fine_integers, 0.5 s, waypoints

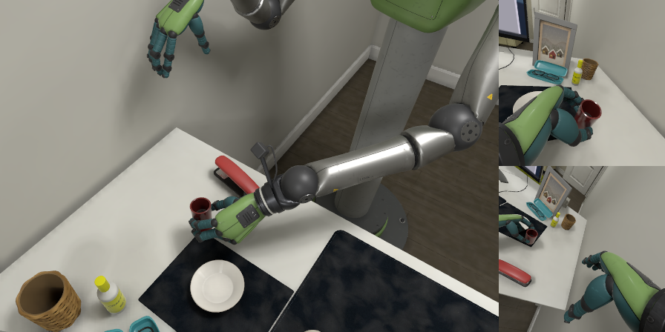R 615 -176 287, 0 0 -100, 99 11 0, 96, tips 15 -12 123, 21 106 124, 4 106 125, -13 107 122, -28 104 102. L 749 57 79, 30 -72 -62, -94 -33 -6, 35, tips 15 -19 124, 24 -70 125, 6 -70 125, -10 -40 58, -21 -40 53. Camera 949 459 765, -41 -50 -76, -78 62 0
61451,-17649,28679,-20924,-23422,-3,9600,1493,-1201,12307,2112,10562,12425,394,10631,12533,-1256,10666,12164,-2816,10434,10224,74924,5691,7902,20049,-14597,10187,3541,1494,-1932,12413,2386,-6959,12540,570,-6988,12473,-959,-4045,5759,-2147,-4028,5259

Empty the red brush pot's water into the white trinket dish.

61448,-17658,28677,-20932,-23426,7,9600,1492,-1200,12307,2112,10562,12425,393,10631,12533,-1256,10666,12164,-2816,10434,10224,79329,17660,8479,23590,-13240,11299,2077,1724,-3660,12094,2279,-6068,12333,548,-6226,12222,-1005,-4174,5631,-2173,-4206,5093
